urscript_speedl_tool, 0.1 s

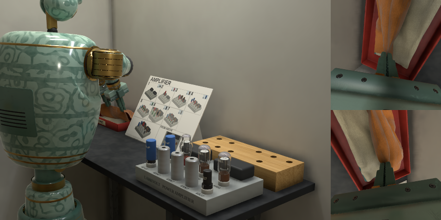R -213 538 2225, 27 93 23, 73 -35 58, 2. L -299 539 2337, 28 93 21, -73 36 -59, 2. Base. Camera 624, 0 24 97, 100 0 0

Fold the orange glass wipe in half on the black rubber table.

speedl(in_tool([-0.002, -0.069, 0.028, 0.09, -0.02, -0.01]), a=5) # right
rq_move(247) # right
speedl(in_tool([0.003, 0.066, 0.025, -0.14, -0.01, 0.01]), a=5) # left
rq_move(247) # left
set_base([0.000, 0.000, 0.00])
